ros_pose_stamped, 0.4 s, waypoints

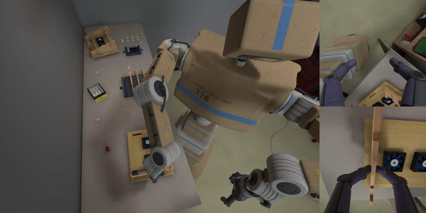R 466 -90 83, -1 -5 -100, -72 -69 4, 2, tips 0 -9 145, 0 10 145. L 360 214 161, 0 0 -100, 100 -7 0, 74, tips 0 46 146, 0 -45 147. Base. Camera 549 -35 841, -46 -25 -85, -54 84 4
right_pose: {position: {x: 0.4655, y: -0.0896, z: 0.0826}, orientation: {x: 0.919, y: -0.394, z: 0.004, w: 0.024}}
right_gripper: {position: 0.0025}
right_thumb: {thumb_x: 0.0000, thumb_y: -0.0087, thumb_z: 0.1448}
right_index: {index_x: 0.0000, index_y: 0.0103, index_z: 0.1455}
left_pose: {position: {x: 0.3596, y: 0.2142, z: 0.1611}, orientation: {x: 0.731, y: 0.683, z: -0.002, w: 0.001}}
left_gripper: {position: 0.0742}
left_thumb: {thumb_x: 0.0000, thumb_y: 0.0456, thumb_z: 0.1458}
left_index: {index_x: 0.0000, index_y: -0.0452, index_z: 0.1468}
base: {forward: 0.0000, left: 0.0000, turn_left: 0.000}

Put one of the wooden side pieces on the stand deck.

right_pose: {position: {x: 0.4655, y: -0.0896, z: 0.0726}, orientation: {x: 0.917, y: -0.398, z: 0.001, w: 0.023}}
right_gripper: {position: 0.0000}
right_thumb: {thumb_x: 0.0000, thumb_y: 0.0104, thumb_z: 0.1339}
right_index: {index_x: 0.0000, index_y: -0.0191, index_z: 0.1284}
left_pose: {position: {x: 0.3597, y: 0.2137, z: 0.1611}, orientation: {x: 0.736, y: 0.677, z: -0.001, w: -0.001}}
left_gripper: {position: 0.0756}
left_thumb: {thumb_x: 0.0000, thumb_y: 0.0464, thumb_z: 0.1456}
left_index: {index_x: 0.0000, index_y: -0.0462, index_z: 0.1467}
